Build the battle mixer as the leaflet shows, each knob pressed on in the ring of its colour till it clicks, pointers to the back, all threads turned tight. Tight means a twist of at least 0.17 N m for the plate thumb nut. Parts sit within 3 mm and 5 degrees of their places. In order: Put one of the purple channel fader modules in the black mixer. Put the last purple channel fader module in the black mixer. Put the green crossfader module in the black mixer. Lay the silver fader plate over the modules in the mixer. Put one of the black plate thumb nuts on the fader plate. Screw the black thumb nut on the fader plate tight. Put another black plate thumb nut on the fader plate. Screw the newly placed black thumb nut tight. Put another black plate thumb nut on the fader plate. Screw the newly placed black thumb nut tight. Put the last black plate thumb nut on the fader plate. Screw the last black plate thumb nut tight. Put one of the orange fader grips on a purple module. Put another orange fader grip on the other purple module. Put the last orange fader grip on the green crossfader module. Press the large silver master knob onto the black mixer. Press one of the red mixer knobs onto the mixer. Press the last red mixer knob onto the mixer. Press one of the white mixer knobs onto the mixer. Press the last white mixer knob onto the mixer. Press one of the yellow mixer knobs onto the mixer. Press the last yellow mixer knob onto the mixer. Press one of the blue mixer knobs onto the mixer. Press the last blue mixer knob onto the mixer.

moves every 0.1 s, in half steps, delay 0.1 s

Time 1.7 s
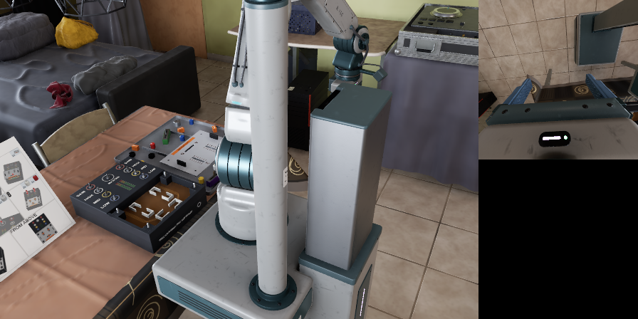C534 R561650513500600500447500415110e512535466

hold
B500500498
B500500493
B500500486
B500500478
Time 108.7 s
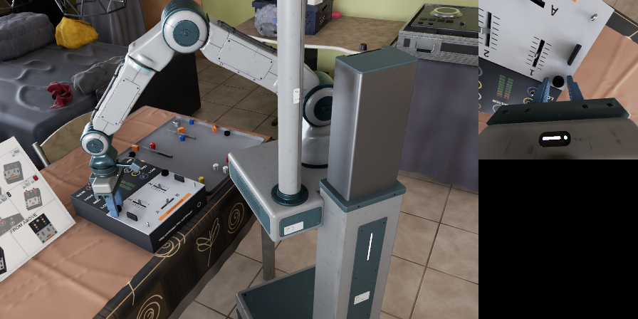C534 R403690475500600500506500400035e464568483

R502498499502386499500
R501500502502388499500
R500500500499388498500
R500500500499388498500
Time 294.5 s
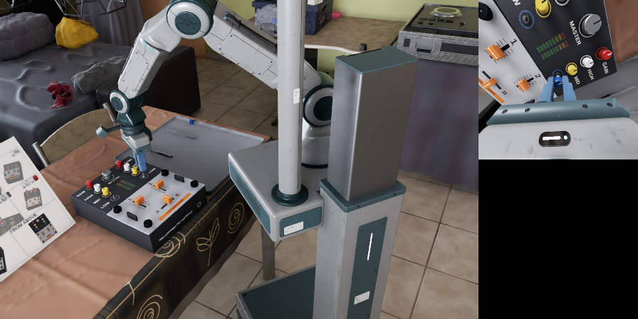C534 R413684516500600500444500583017e469561488

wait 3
R500500500
hold
hold
R500508500
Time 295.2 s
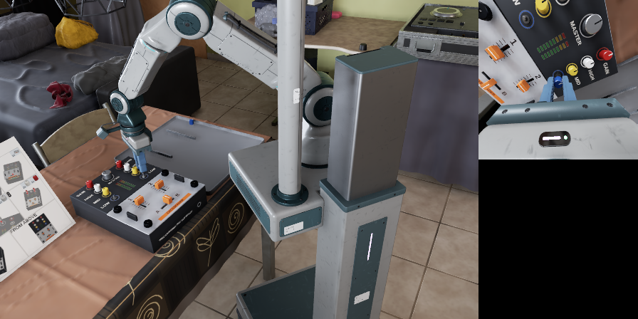C534 R414684516500600500444500583017e468561488

R500516500500498500500
R498520501
R500518500
R500516500
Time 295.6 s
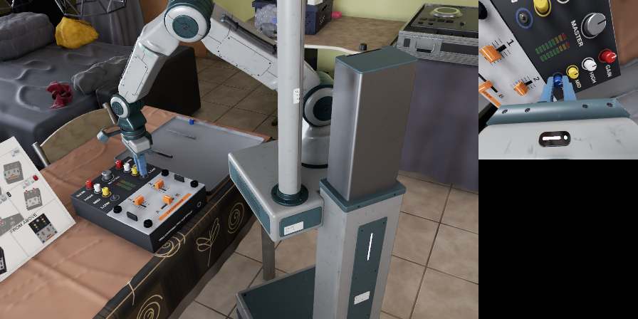C534 R413687516500600500443500582017e467563489

R500514500
R500508500
hold
hold
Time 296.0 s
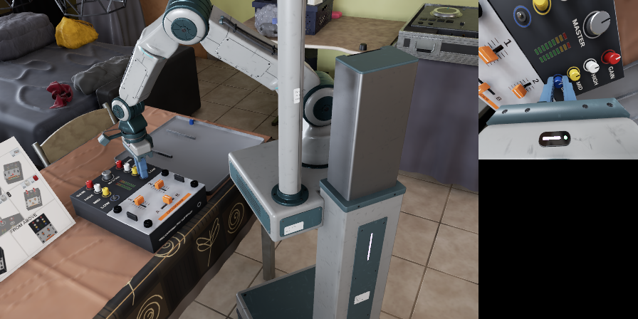C534 R413689516500600500443500582017e466564489

R500508500
R500512500
R500514500
R500518500
hold
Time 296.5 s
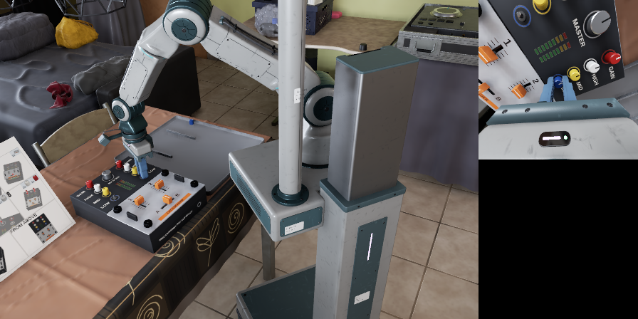C534 R413690516500600500443500582017e466565489

hold
R498512501
R500506500
R500500500
R500496500
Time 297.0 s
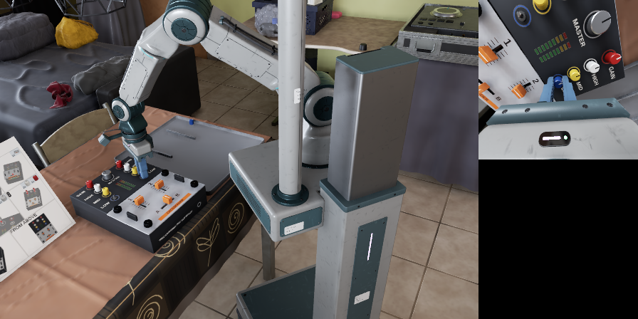C534 R413690516500600500443500582017e466565489

hold
hold
R500496500500500500510
R500496500500500500507
hold
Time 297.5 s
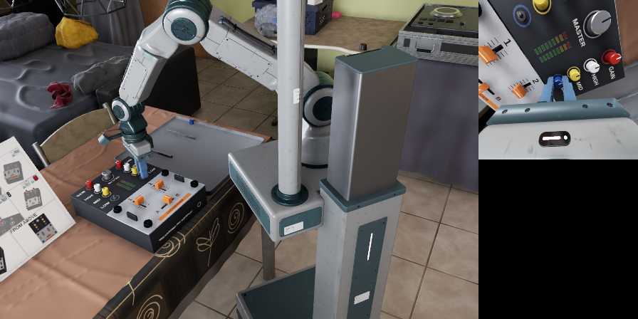C534 R413690516500600500443500582018e466564489

R500498500
R500492500
R500480500
R503470512500498500500
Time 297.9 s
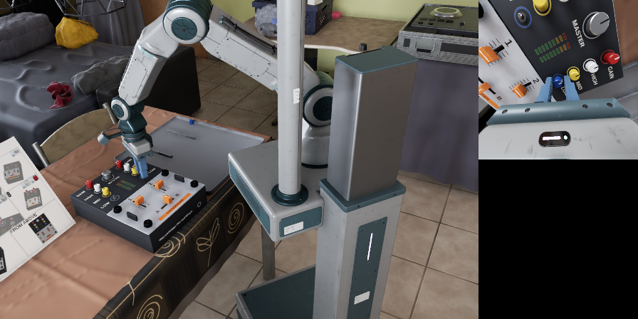C534 R413688516500600500443500582024e466564489

R509466533500496500500
R515478561500492500500
R519500590500488500500
R524518610500486500500
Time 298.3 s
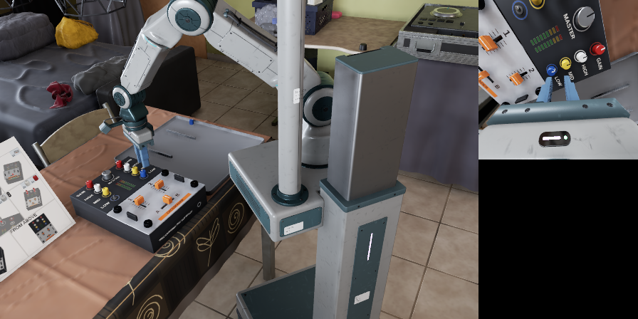C534 R415682523499600500440499580024e469560493

R525522618500486500500
R528520619500484500500
R525520618500484500500
R526522620500484500500
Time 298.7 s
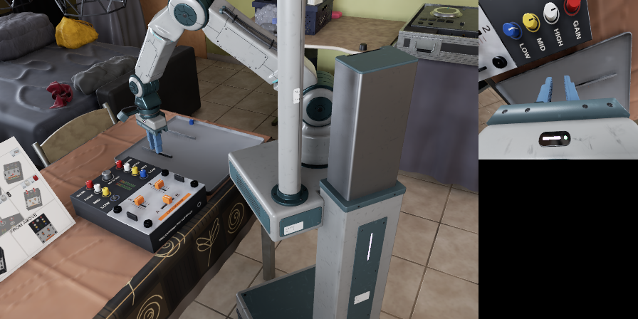C534 R421687551499600500430500572024e467564514

R526522620500484500500
R526520620500486500500
R526520620502486499500
R525520618502484499500e507540574
